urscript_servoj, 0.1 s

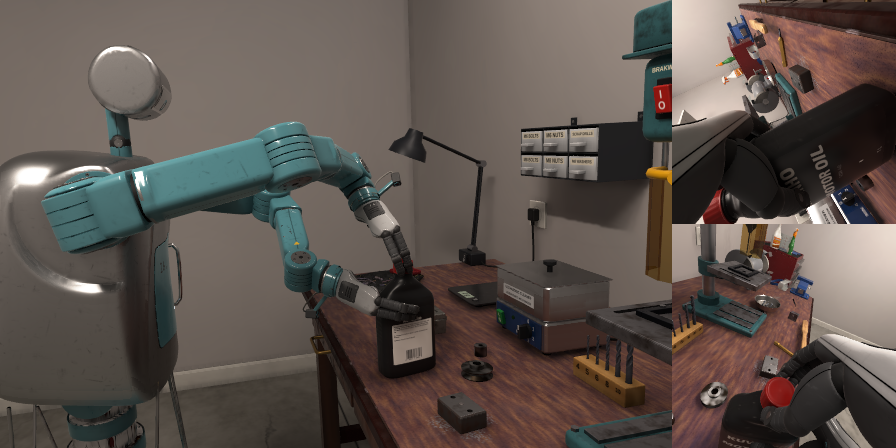R joints 115 2 -109 67 -100 107 -16, 607 -108 219, 35 -4 -94, -13 -99 -1, 32, tips 16 23 124, 21 70 125, 4 70 125. L joints 94 1 -116 88 -4 -55 34, 606 -109 129, 93 12 -35, -14 99 -1, 49, tips 15 -15 124, 20 -78 125, 3 -79 125. Torso joints 241. Camera 296 -1017 462, 19 97 -16, 98 -21 -6
servoj([1.9999, 0.0291, -1.9082, 1.1709, -1.7380, 1.8695, -0.2864]) # right
rq_move(170) # right
set_thumb([0.016, 0.023, 0.124]) # right
set_index([0.021, 0.070, 0.125]) # right
set_middle([0.004, 0.070, 0.125]) # right
servoj([1.6487, 0.0204, -2.0189, 1.5358, -0.0754, -0.9642, 0.5927]) # left
rq_move(125) # left
set_thumb([0.015, -0.015, 0.124]) # left
set_index([0.020, -0.078, 0.125]) # left
set_middle([0.003, -0.079, 0.125]) # left
set_torso([0.241])

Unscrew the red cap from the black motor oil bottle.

servoj([2.0649, 0.2077, -1.9271, 1.5041, -1.8653, 1.6752, -0.4935]) # right
rq_move(210) # right
set_thumb([0.016, 0.042, 0.119]) # right
set_index([0.021, 0.059, 0.122]) # right
set_middle([0.004, 0.065, 0.123]) # right
servoj([1.6477, 0.0216, -2.0197, 1.5376, -0.0764, -0.9636, 0.5943]) # left
rq_move(164) # left
set_thumb([0.020, -0.058, 0.109]) # left
set_index([0.020, -0.048, 0.117]) # left
set_middle([0.004, -0.061, 0.120]) # left
